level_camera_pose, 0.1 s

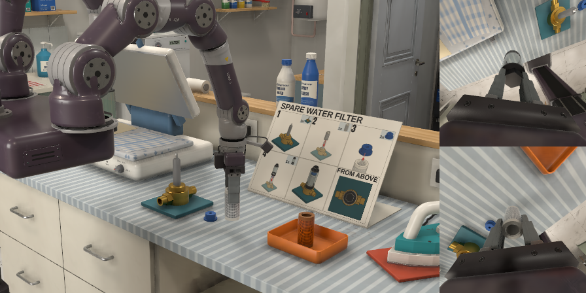R 33 541 1447, 0 100 0, 13 0 -99, 38. L -337 307 1747, 0 100 0, 23 0 -97, 32. Base. Camera 641, 0 27 96, 100 0 0
R508635612500600500513500401038 L416577687500600500523500403032 B500500500

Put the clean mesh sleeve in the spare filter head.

R503626617500600500513500401000 L416576687501600500523500403000
